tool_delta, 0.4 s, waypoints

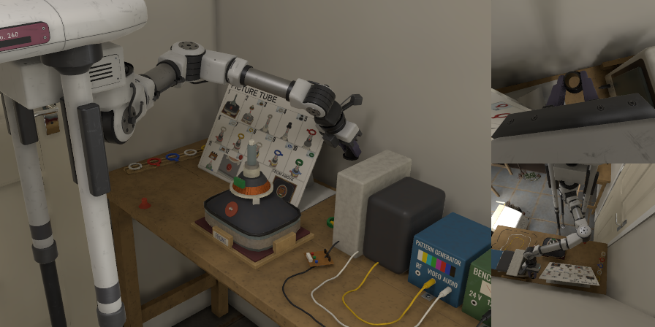R 286 692 1485, 48 78 40, 65 0 -76, 28. Base. Camera 1635, 0 44 90, 100 0 0

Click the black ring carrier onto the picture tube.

R531488382476500531472 B500500500
